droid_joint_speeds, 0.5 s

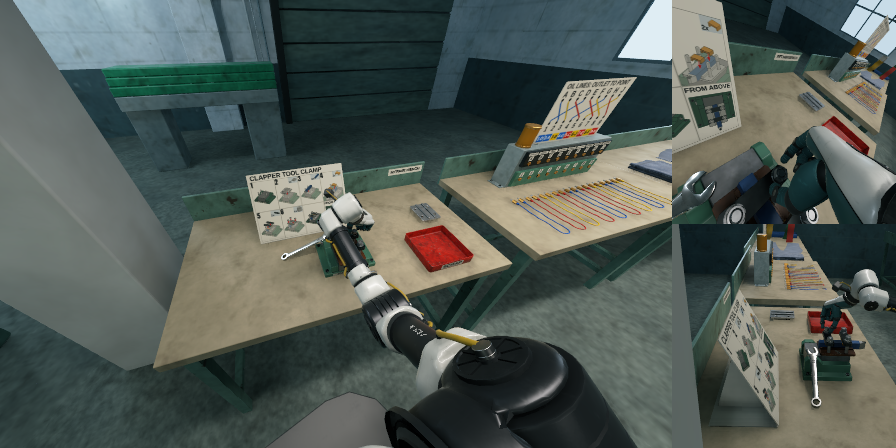R joints 32 16 73 -18 -84 74, 567 -450 994, 20 5 -98, 21 -98 0, 18, tips 15 24 124, 15 71 125, 7 43 70, -10 40 62, -21 39 56. Torso joints 456. Base. Camera 64 -50 1568, 65 -41 -65, -53 -85 0

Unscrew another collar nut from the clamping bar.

[0.13, -0.11, -0.06, -0.21, -0.21, 0.21, 0.82, 0.000, 0.000, 0.000, 0.000, -0.003, 0.001, 0.000, 0.000, 0.006, 0.000, 0.000, 0.002, -0.001, 0.000, 0.006, 0.000, 0.000, 0.000, 0.000]
